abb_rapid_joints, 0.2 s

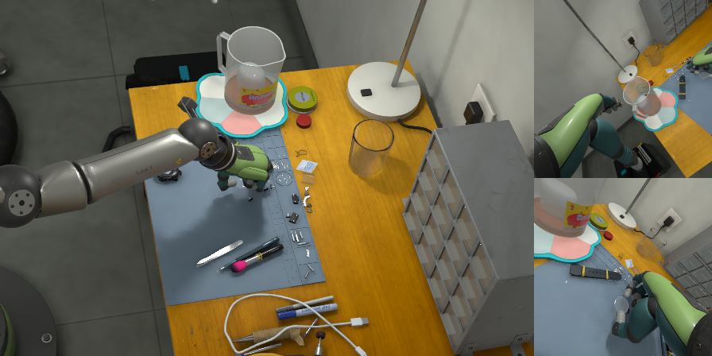R joints 48 0 -49 45 24 -47 17, 692 0 760, 0 0 -100, 94 33 0, 15, tips 17 26 107, 17 67 108, 6 44 65, -10 42 58, -22 41 52. L joints 34 39 -22 108 33 -89 30, 575 279 980, 0 0 -100, -100 -3 0, 96, tips 15 12 123, 21 -106 124, 4 -106 125, -13 -107 122, -28 -104 102. Camera 565 -1006 2131, 10 59 -80, 99 -5 9
T_ROB_R: MoveAbsJ [47.6,0.4,-48.6,45.2,23.7,-46.7,17.3], vmax, fine, tool0;
T_ROB_R: g_MoveTo 14.8;
T_ROB_R: Set_thumb [17.0,25.8,106.8];
T_ROB_R: Set_index [17.5,66.8,107.5];
T_ROB_R: Set_middle [6.1,44.3,65.0];
T_ROB_R: Set_ring [-10.2,41.9,57.9];
T_ROB_R: Set_little [-21.8,41.4,52.1];
T_ROB_L: MoveAbsJ [33.7,39.1,-22.4,108.4,33.1,-88.7,30.2], vmax, fine, tool0;
T_ROB_L: g_MoveTo 96.0;
T_ROB_L: Set_thumb [15.0,11.9,123.1];
T_ROB_L: Set_index [21.1,-105.6,124.2];
T_ROB_L: Set_middle [4.0,-106.2,125.3];
T_ROB_L: Set_ring [-12.6,-106.9,121.5];
T_ROB_L: Set_little [-28.2,-104.4,102.2];

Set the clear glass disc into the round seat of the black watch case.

T_ROB_R: MoveAbsJ [47.7,0.5,-48.5,45.5,23.8,-47.1,17.3], vmax, fine, tool0;
T_ROB_R: g_MoveTo 12.0;
T_ROB_R: Set_thumb [17.0,27.3,105.8];
T_ROB_R: Set_index [17.7,63.8,106.5];
T_ROB_R: Set_middle [6.1,44.2,67.0];
T_ROB_R: Set_ring [-9.9,41.7,59.3];
T_ROB_R: Set_little [-21.2,40.6,53.7];
